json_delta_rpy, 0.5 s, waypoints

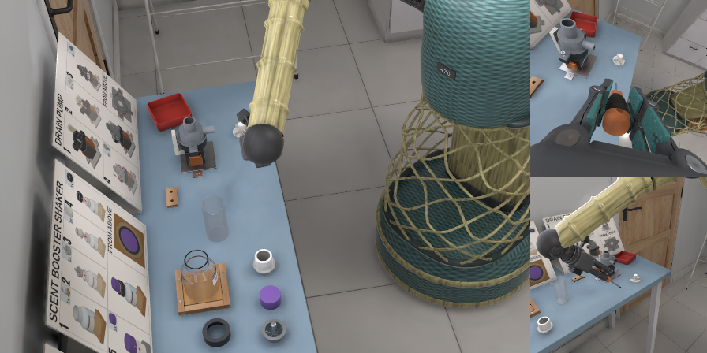R 769 -114 149, -39 -59 -70, -85 52 3, 31. Camera 1584 916 1433, -43 -53 -73, -73 68 -6

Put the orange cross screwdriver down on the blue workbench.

{"arm": {"position": {"x": 13.9, "y": 23.4, "z": -49.3}, "rotation": {"roll": 0.1, "pitch": -0.1, "yaw": 0.1}, "grip": 0.00}}
